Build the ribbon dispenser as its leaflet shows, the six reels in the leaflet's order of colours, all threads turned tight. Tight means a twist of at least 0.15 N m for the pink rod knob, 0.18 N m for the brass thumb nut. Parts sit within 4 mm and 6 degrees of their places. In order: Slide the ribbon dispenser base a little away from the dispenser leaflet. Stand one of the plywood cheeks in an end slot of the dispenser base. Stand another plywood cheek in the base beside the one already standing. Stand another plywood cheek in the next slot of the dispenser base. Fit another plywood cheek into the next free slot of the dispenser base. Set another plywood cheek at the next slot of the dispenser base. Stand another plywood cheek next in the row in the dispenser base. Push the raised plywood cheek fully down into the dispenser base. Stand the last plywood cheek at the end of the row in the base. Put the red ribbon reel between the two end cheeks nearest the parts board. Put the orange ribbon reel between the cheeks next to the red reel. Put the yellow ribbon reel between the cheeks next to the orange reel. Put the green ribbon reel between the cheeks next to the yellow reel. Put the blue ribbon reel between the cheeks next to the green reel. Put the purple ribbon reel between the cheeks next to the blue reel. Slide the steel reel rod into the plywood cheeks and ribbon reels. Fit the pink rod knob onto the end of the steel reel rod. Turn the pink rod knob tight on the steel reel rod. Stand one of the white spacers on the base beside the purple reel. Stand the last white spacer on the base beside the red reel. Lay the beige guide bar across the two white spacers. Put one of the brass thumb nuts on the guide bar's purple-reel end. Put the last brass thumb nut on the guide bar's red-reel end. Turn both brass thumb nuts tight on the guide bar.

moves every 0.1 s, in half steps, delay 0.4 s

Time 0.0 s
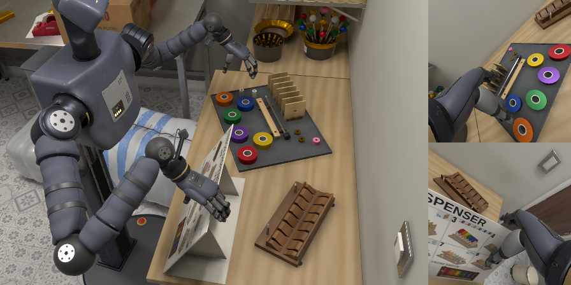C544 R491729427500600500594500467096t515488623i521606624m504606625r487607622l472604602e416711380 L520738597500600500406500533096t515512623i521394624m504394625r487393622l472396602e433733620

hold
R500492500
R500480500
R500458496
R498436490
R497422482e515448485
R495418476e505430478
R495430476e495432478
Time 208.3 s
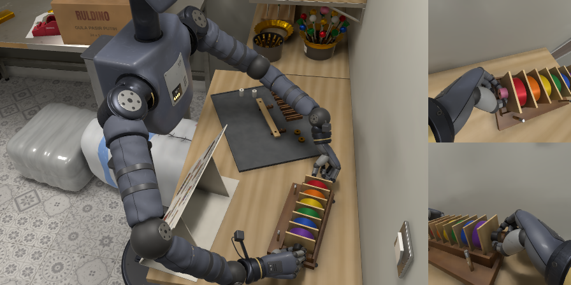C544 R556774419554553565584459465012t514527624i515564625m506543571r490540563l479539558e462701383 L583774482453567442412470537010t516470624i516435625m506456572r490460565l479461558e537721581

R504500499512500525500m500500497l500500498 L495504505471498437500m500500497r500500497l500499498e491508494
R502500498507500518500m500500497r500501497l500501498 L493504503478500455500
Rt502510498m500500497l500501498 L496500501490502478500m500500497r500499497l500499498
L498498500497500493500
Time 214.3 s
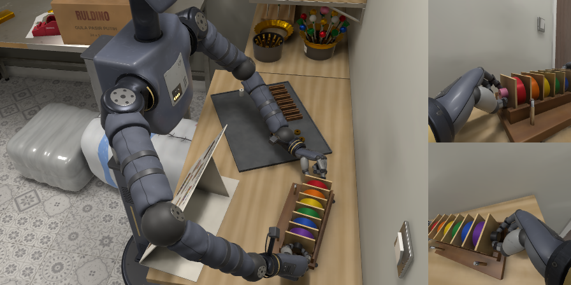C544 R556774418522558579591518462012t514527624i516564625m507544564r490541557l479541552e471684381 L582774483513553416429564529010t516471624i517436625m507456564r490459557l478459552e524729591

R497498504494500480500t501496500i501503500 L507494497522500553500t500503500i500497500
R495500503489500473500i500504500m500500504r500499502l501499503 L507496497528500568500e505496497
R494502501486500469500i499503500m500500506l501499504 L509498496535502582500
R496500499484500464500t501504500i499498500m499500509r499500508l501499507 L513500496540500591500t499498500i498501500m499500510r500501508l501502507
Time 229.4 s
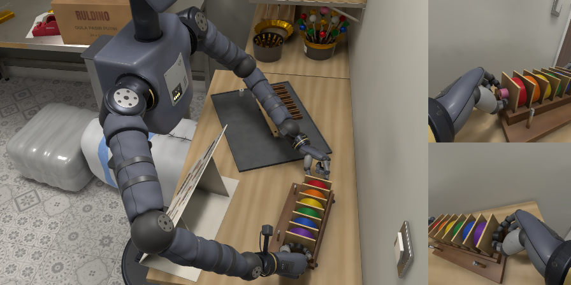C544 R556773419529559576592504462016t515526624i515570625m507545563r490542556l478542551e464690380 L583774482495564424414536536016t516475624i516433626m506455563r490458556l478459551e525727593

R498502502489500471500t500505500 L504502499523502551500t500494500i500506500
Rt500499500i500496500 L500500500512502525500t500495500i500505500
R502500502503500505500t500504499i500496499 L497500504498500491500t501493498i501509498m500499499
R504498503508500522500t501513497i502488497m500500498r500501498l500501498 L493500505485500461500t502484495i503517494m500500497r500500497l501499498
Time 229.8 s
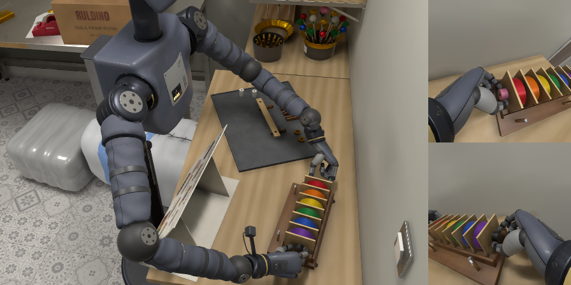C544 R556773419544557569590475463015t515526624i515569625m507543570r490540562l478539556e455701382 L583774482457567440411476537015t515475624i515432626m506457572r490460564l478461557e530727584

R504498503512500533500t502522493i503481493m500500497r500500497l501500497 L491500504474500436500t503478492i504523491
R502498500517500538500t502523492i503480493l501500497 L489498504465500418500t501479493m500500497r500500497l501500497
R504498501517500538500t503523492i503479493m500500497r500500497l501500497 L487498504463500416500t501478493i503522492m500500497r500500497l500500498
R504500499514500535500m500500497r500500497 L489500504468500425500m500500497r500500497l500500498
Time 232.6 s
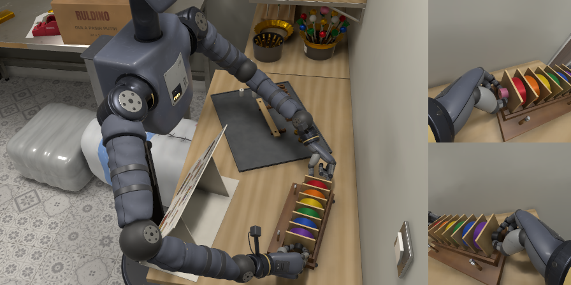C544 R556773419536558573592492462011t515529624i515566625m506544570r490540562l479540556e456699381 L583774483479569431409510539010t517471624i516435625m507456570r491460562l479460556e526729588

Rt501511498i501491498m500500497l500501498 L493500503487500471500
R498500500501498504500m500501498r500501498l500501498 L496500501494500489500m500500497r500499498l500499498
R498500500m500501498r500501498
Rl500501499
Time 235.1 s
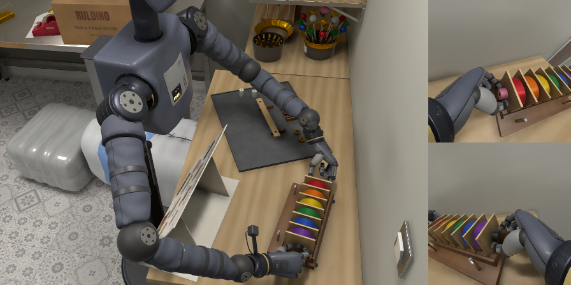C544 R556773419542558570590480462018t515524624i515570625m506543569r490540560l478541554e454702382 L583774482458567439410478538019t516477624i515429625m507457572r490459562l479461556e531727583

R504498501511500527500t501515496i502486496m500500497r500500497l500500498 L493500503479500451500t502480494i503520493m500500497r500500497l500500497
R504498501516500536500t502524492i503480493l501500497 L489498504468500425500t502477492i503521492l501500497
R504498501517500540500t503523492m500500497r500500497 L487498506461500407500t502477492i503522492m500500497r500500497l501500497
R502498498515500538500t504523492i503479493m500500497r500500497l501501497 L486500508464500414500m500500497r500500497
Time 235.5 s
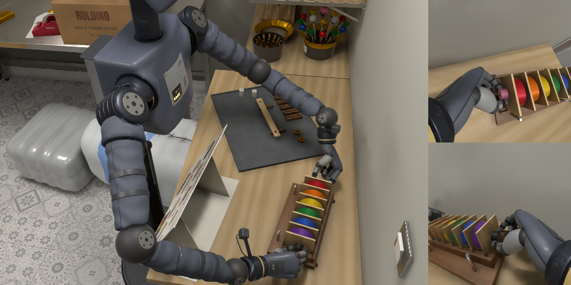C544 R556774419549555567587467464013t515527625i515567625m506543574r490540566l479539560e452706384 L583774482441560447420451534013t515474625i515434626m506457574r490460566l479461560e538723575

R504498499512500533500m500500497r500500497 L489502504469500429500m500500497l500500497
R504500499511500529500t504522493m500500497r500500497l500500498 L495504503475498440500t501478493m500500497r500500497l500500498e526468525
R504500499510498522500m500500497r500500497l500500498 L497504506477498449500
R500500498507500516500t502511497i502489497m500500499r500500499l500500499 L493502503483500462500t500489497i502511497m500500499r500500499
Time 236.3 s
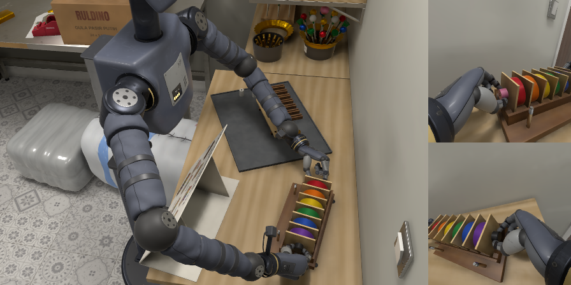C544 R557773419524558578591514462011t514529624i515566625m507544567r490540560l479539554e468688381 L582774483504560420420550534011t516472624i515436625m506456567r490460559l479461554e526726593

R498500502490500476500 L507496495522500555500t500503500e470530484
R496500501489500471500t500497500i500501500m500500501r500500501 L507494497526502564500
R494500499486500465500t501497500m500500503r500500502l500500502 L511500498534500580500t500501500i500499500m500500502r500500502l500500502
R496500501483500460500t501506500i500496500m500500505r499501505l500500504 L513502496540500589500t499495500i500504500m500500506r500500505l500500505
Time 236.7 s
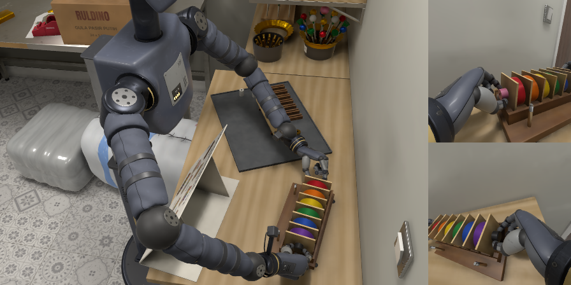C544 R556773419524558578592513462014t514527624i515569625m507543569r491540561l479539555e467688380 L582774483504561421420549534015t516474624i515433625m506456569r490460560l479461555e526726593

R496502499483502462500t501506500l500500504 L511504496537500582500m500500505
R498502500486502467500i500495500 L509502498528502564500i500505500
R498500500492500480500t500501500i500499500r500500501 L502500500516502534500t500501500i500505500
R500500502499500496500t500510497i501491497m500500499r500500499l500500499 L500498502503500505500t501494499i501505499
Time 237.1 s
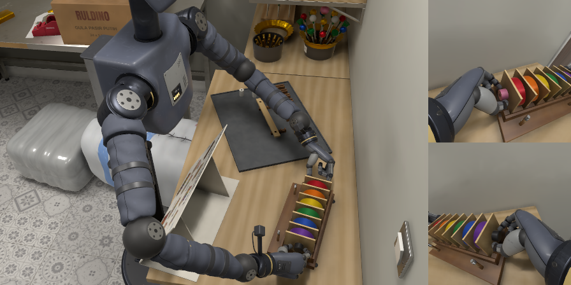C544 R556773419536558573592491462018t514524624i515571625m507543570r491540562l479539556e458698381 L583774482471569433408499539018t516477624i515431625m506457569r490460561l479461555e526729587

R504498503508500514500t501518494i503483494m500500497r500500497l501500497 L495500503491500472500t502486496i502513496m500500497r500500498l501500498
R504498501513500529500t502524492i504479493 L493500505478500445500t502477493i503520492r500500497
R504496499515500538500i503480494m500500497r500500497l501501497 L489500506466500420500m500500497l501500497
R504498501517500540500m500500497r500500497l501500498 L486500508461500407500t501477493i503520492m500500497r500500497l501500497
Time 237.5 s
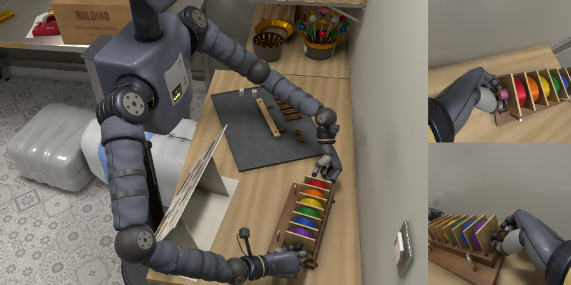C544 R556774419549556567587467464013t515527625i515568626m507543574r490540566l478539560e452707384 L583773482441560446420451534013t514474625i515435626m506457574r490460566l479461560e537723575

R504498501516500536500m500500497l500500498 L489500506465500418500m500500497r500500497
R504500499512500531500t505522492m500500497r500500497l500500498 L491502502472500434500m500500497l500500498
R502502498509498526500t507523492m500500497l500500498 L495504503476498445500t500479493i504521492m500500497r500500497l500500498e530466524
R502502498508498524500 L497506506479498449500
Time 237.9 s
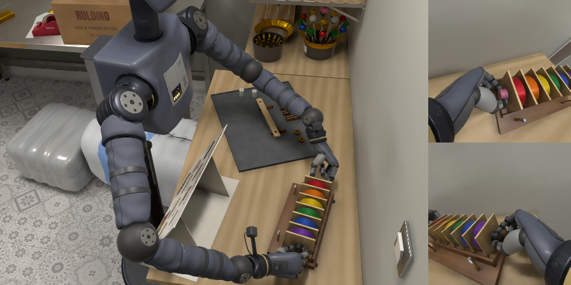C544 R556774419539558571591485462011t514529624i517566625m507543571r490540563l479540557e455701382 L583774482464569437409487538010t516472624i515437625m506456571r490460563l479461558e529728585

R500504500507500518500t508523492i502482494m500500497r500501497l500501498 L497504504483500462500m500500497r500499497l500499498
R500504500 L500502500492500480500
L500500500497500493500
Rm500501498r500501499l500501499 Lt498479493m500499498r499499499l500499499
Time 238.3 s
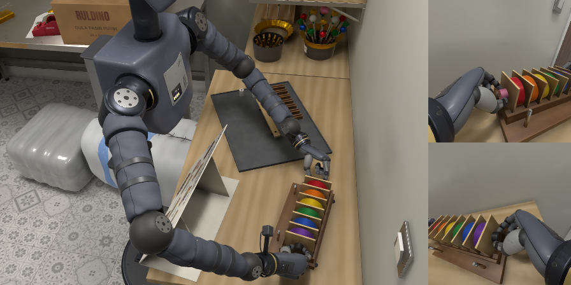C544 R557773419527558577592509461010t512529624i516565625m507544567r490540559l479540554e465690380 L582774483498563423416541535010t517472624i515437625m507456568r491460560l479461555e525727593

hold
hold
Rt507518494i501487496r500501499 Lt499484495i502516494r500499499
R498504502500498500500t502506499i500496499r500501500 L502500498501500504500t499495499i500506499r501500500
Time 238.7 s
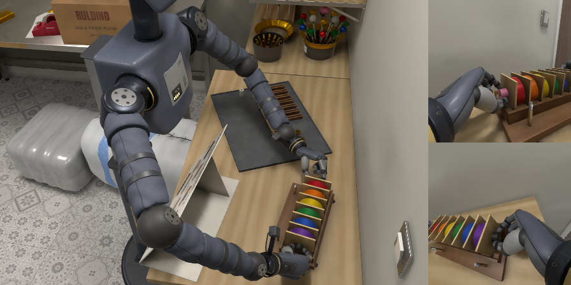C544 R557773419523558579591517461010t512529624i516565624m507544564r490541557l478541552e469686381 L582774483509557418424557532010t517471624i516436625m507456565r491459558l479460553e527726592

R497504504497498493500t500499500i500501500m500500501r500499500 L504500499509500518500t500501500i500499500m500500501
R497506504494500487500t500498500i500502500 L507498497516500536500t500502500i500498500r500501500
R495504503492500480500t500497500i500503500r500499500 L507498495521500549500t500503500i500497500e473526493
R497502504489500473500t500497500i500502500 L505496495524500557500t500503500i500496500e470534476
R496500501486500467500 L508498500530500569500
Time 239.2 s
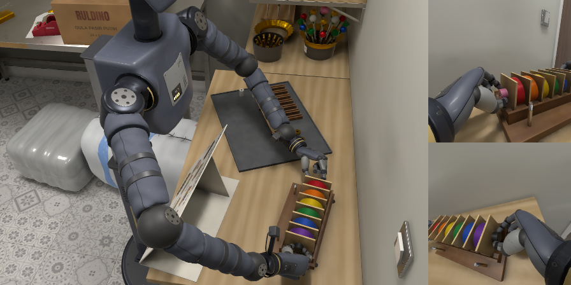C544 R557773419523558578591515462012t512528624i516565624m507545562r490542556l478542551e469686381 L582774483507558419423555532012t517472624i516436625m507455563r491459557l479459552e527726592

R494498499485500462500 L511500498535500584500
R496500499485502462500t503506500i499495501m499499511r500499510l501497508 L513504496537500584500t498495500i499503500m500501510r500501509l500502508
R498502500485502462500i499493501 L511504496534502576500
R498502500489500471500i499497500 L506502499524502554500i499504500
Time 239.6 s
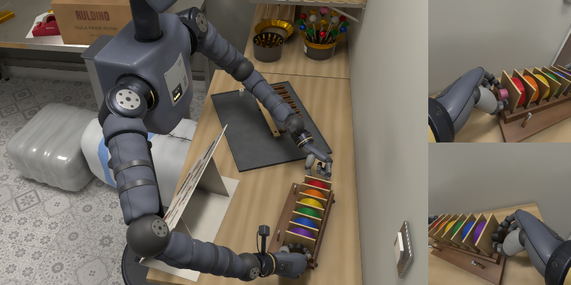C544 R556774419532559574592498462017t512525624i516569625m507545563r490541556l478542551e461694380 L582774482483568429409517538018t517476624i516432625m507455564r490459557l479459552e523730591

R498500500494500487500t501504499i501496499 Lt500501500i500504500
R500500502503500505500t500513496i502488496m500500498r500501498l500501499 L497500504498500491500t501496499i501502499
R502498502510500520500t500521493i503480493m500500497r500500497l501500497 L495500505485500461500t501488497i501510497m500500498r500499498l501500498
R504498501514500533500t501523492i503478492 L491500504474500436500t502479494i503518494m500500497r500500497
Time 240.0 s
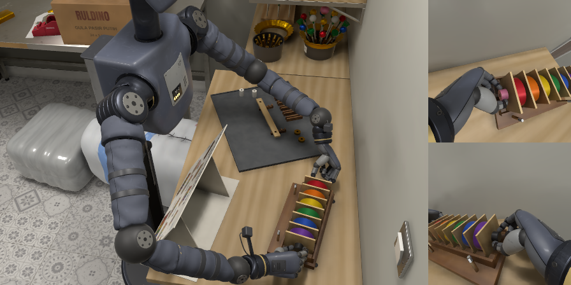C544 R556774419548556568588469463013t515527625i515567626m506543573r490540565l479539558e452706384 L583774482444562445417456535014t515474625i515434625m507457573r490461565l478461559e535725578

R504498499515500539500i503478492m500500497r500500497l501501497 L487498506465500416500t501477493i503520493l501500497
R504500499515500538500m500500497r500500497l501500497 L487498506464500414500m500500497r500500497l501500497
R502500498510500531500t505523493m500500497 L491500502470500431500i503520493m500500497r500500497
R500502498510500524500m500500497r500500497l500500498 L494502501477500449500m500500497r500500497l501500498
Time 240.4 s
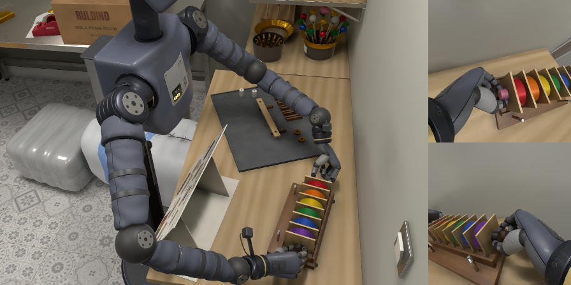C544 R556774419544556570590477462011t514529624i515565625m506543572r490540564l479539557e452705384 L583774482452566442412469537011t516472624i515436625m507456573r490460565l479461559e534725579

R500502498508498522500 L496504501480498455500t499479493i504521492m500500497r500500497l500500498e536462523
R500502500508498520500t508524492i503481494m500500497r500501497l500501498 L497504504480498455500
R498504500506500520500t506518495i502487496r500500499l500500499 L497502504482500458500t499485496i503515495
R498506500t501505499i500496499m500500501r500500501l500500501 L498502500489500473500t498496499i500505499m500500501r500500501l500500501
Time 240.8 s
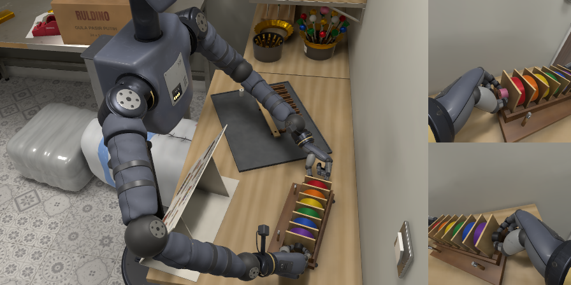C544 R557773419530559575592502461011t510528624i515564624m506544568r491540561l480539554e460695381 L582774483489567427411526538010t517471624i515436625m507456569r491460561l480461556e522731590

R498504500500498502500t499499500i499501500 L500500498499500496500t499501500i499499500
R496504501497498493500t499498500i499502500 L505498497508500520500t499502500i499498500
R496504501494498487500t500496500i500503500 L507498495516500536500t499503500i500497500
R496502501491500482500t499496500i500503500 L503498494518500542500t499503500i500496500l501500500e459538492
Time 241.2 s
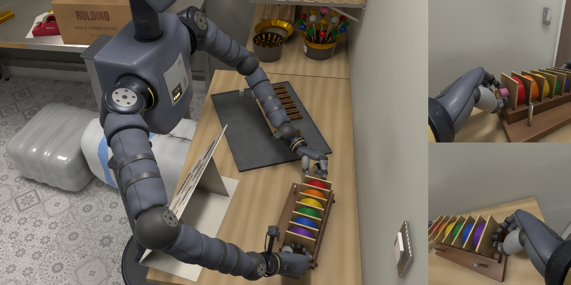C544 R557773419523558578591516461011t511528624i516564624m506544565r491540558l479540552e467687380 L582774483508558419424556532010t518471624i516436625m507456567r491460559l479461554e528725593

R498500502492500478500t500497500 L503496496518502544500e450548476
R498498502490500476500t500497500 L506500501523500551500t500502500
R498498502488500469500t503498500m500500502r500500502l500500502 L509500498529500571500t500501500i500499500m500500502r500500502l500500502
R496502501485500462500t505507500i500498501m500500507r499500506l500499506 L515504497538498587500t498496500i500504500m499500506r499499506l500500505
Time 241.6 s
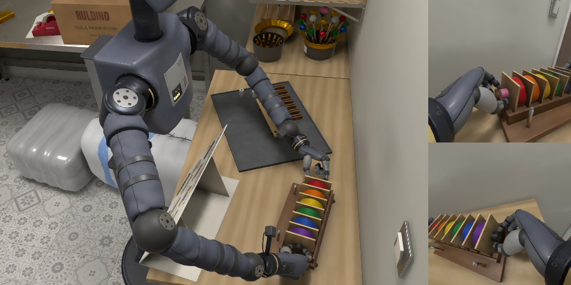C544 R556774419526558577592509462016t510525624i515568625m506544567r491540560l479540554e466689380 L582774482498564423416540536015t517475624i515433625m507456568r491460560l479461555e527726593

R496502499483502460500i500492501 L515502497537500582500i500505500
R496502499486502465500i500496501 L509502498530502567500l500500503
R498500500492500480500t501500500i500494500 L502500500517502538500t500501500i500505500r500500501
R500500502499500496500t500509498i501491497m500500499l500501499 L500500502506500509500t500495499i500505499l500500499
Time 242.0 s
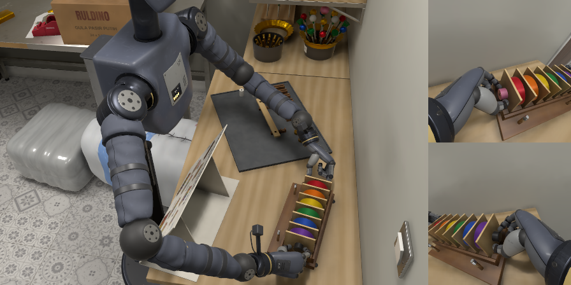C544 R556773419538558572592487462020t511522624i515570625m506543568r491540561l479540555e457699381 L583774482467568435408493539018t517477624i515430625m507456569r491460561l479461556e523732586

R502498502506500513500t501517495i503483494m500500497r500500497l501500498 L495500503492500476500t502486497i502513496m500500498r500500497l500500498
R502498502511500527500t502526491i504478491l501500497 L491500504480500447500t502478493i503520492m500500497l501500497
R504498501516500536500t502524492m500500497l501501497 L489498506468500423500t502478493r500500497
R504498499517500538500t503524492m500500497r500500497l501501497 L487498506462500411500t500477493i503521492m500500497r500500497l501499497
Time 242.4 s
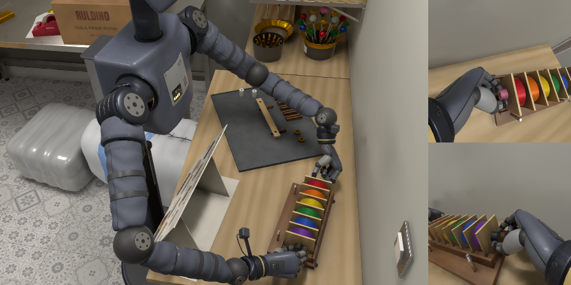C544 R556773419549555567587467464014t515526625i515566626m506543574r490540566l479539560e450708385 L583774482441560446420451534014t515475624i515435626m506456574r490460566l479461560e535725574

R502498498512500531500t505524492m500500497 L491498504469500429500t498479493i504521492m500500497
R500500500506498520500i503479493m500500497r500500497l500500498 L495500503480500455500t498480494i504522492m500500497r500500497l500500498
R500500500506498513500 L498500502487500471500i504523491m500500497r500500497l500500498
R500500500504498511500t507525492i502480493m500500497r500501497l500500498 L496500499488500475500
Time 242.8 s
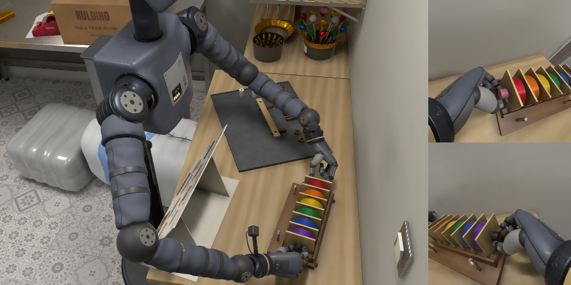C544 R556773419538558572591488461011t512528624i516564625m506544571r490540563l479540556e454702382 L583774483468570436408493539010t518471623i515436625m506456571r490460563l479461557e527730583

R500500500504498511500 L496500497488500475500t498480494m500500497r500499497l500499498e537466521
R500500500504500513500t508525491m500500497r500501497l500501498 L496500497490498476500e563444520
R500500500505500515500 L498502502488498469500t497481494i504523492m500500497l500499498
R500502500507498518500t510525492i502481494m500501498r500501498 L495502503483500460500
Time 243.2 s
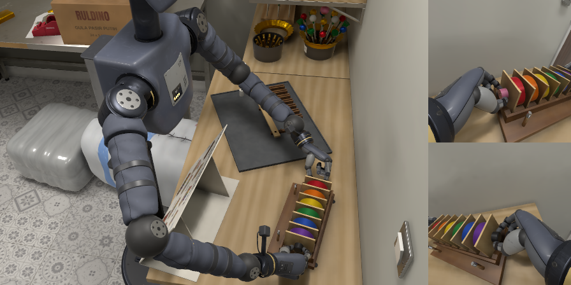C544 R557773419530558576592503461011t511528624i517564625m506544567r490540560l479540554e461695381 L582774483489567426412527538010t518471624i515436625m506456567r490460559l479460554e519733589

R500502500505498515500 L495502503486500469500t495481494i504523491m500499498r500499499l500499499
Rm500501499r500502499l500501499 L498500502492500486500
Lt496482494i505525490
R498504500 L500500500i504523491r499499499
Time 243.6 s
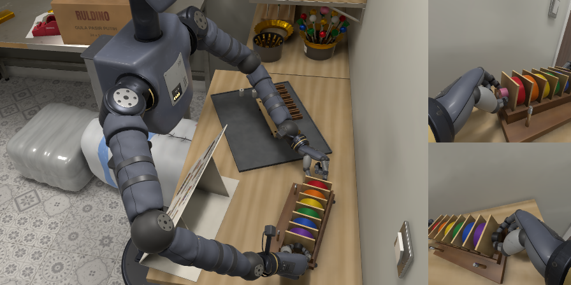C544 R557773419525558578591512461011t512528624i516564625m506544564r490541557l478541552e465690380 L582774483503561421419548534009t518470624i515435626m506456564r490459557l478459552e529724593

Rt509526491
hold
Lt497481494i505524491r500499500
hold
Rt509525492i503482494
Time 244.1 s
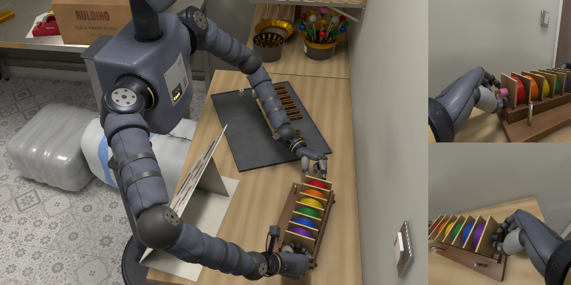C544 R557773419522558579591517462012t512527624i515563625m506545563r490543556l478542551e469686380 L582774483509557418424557532010t517470624i516436626m506455563r490458556l478458551e530723592

Li500523491
Lt495484495i499520492
R498504502t509526491 Lt498493498i500508497
R498504502500500500500 L502500498500500500500t501501500i504500500
L504500499506500513500t502502500i504498500
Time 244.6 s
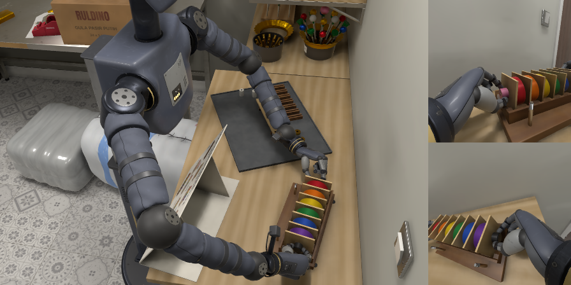C544 R557773419522558579591517462012t512527624i516563625m506545563r490543556l478542551e469686380 L582774483509557418424557531010t518471624i520436626m506455563r490457556l478458551e530723592

R498504502 L505498497513500527500t501503500i503497500
R498504502502500502500 L505498497513500529500t500504500i501496500
L502498498508500522500i501497501e491506502
L500498498507500516500m500500501e498500502
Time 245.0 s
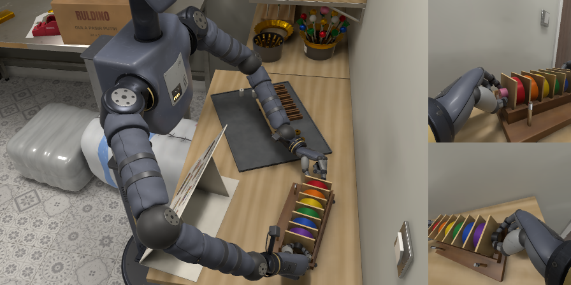C544 R557773419522558578591517462012t513527625i516563625m506545563r490543556l478542551e468687380 L582774483509557418424557532011t518471624i517434626m506455563r490457556l478458551e530723592

L499496496507502518500t499501500i498499500m500501505r500500503l500500503
L501498496508502522500t498501500m500502507r500502506l500501504
Rt510526491 L505500497510500522500i497499499m500500506
L506504501512500523500m500500503r500502503
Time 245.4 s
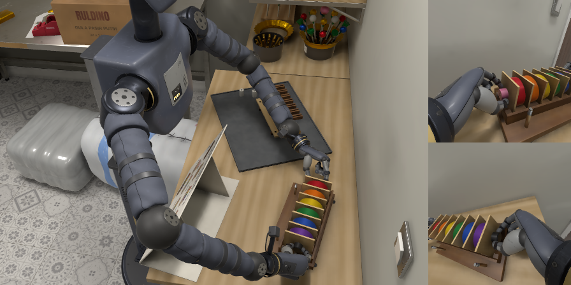C544 R556773419522557579591517462012t513528624i516563625m506545563r490543556l478542551e468687380 L582774482498564423415540535018t518476624i520430626m506455563r490457556l478458551e529724593

L506502501512500525500i498499500m500500502r500500502l500500501
L506500501512500525500i499500500m500501502r500500502l500500502
L504500499514500533500m500500503r500500502
L505502497520500547500t499501501i499501500m500500503r500500502
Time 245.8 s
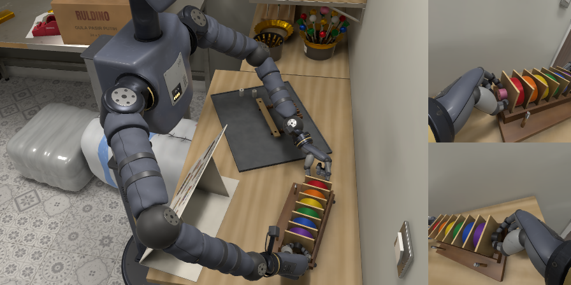C544 R556773419522558579591517462012t514527625i516563625m506545563r490543556l478542551e468687380 L582773482488567427411525538019t516477624i518430626m506457569r490459561l478459555e539713592

Rt504524492 L511500496524500555500i499500500r500500502l501500501
L513500496526500558500t499496501i499505500r500501502l501502503e540418418
L511502498526500558500t500494500i500506500m500500501e522454429
Rt503524491 L506504501522500543500t500494500i500506500e509484451
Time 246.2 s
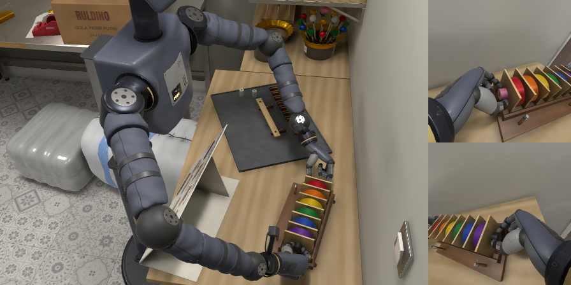C544 R556773419522557579591517462010t518529624i516564625m506545563r490543556l478542551e468686380 L582774482474569432408503539019t516477624i516429626m506457572r490459563l478459557e550699587

R500504500500500502500 L504502501510500520500i500504500
L500502502498502489500t500492498i501508498m500500499r500500499l500499499
L495500503484502458500t501484495i502515495m500500497r500500497l501499498e490520551
Rt502524492 L489500504472500434500t502476491i503522491l501500497
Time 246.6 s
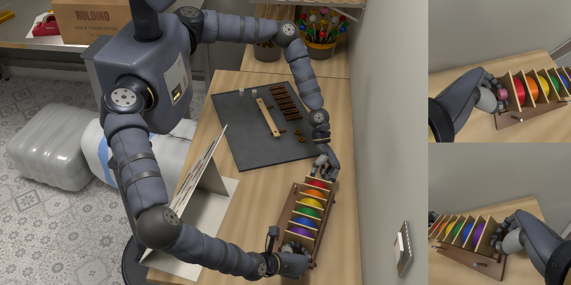C544 R556773419522557579591517462010t519529624i516564625m506545563r490543556l478542551e468686380 L583774482446563444416460536015t515475625i515432626m506457574r490460566l479461559e558683571

L487498504463500418500t501477492i503521492m500500497r500500497l501500497
L489498504463500416500t499479493i504523492m500500497r500500497
L493498503469498429500t496482494m500500497r500500497l501500498
L498498500477498451500t493484495m500500497r500500497l500500498e454572528
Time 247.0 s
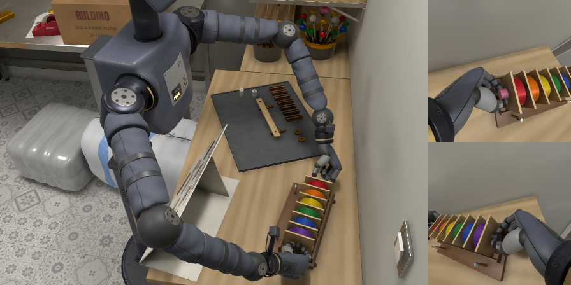C544 R556773419522557579591517462010t518529624i516564625m506545563r490543556l478542551e469686380 L583774482449565444414464536011t516472625i515436625m506457573r490460565l479461559e558684573

L500500500488498475500
L500500500t496482494i505526490m500500497r500499497l500500498
Rt502524491
R498506500 Li504525490m500500497r500499498l500499498
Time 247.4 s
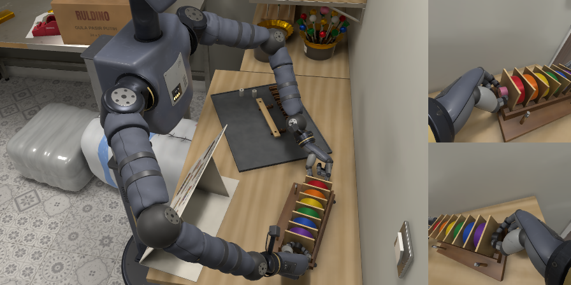C544 R556773419522558579591517462010t517529624i516564625m506545563r490543556l478542551e469686380 L582774483486568428411523538008t520467623i515433626m506457569r490460561l479461556e549701587

hold
hold
Li504524491m500499498r500499499l500499499
Rt500523491i502480493
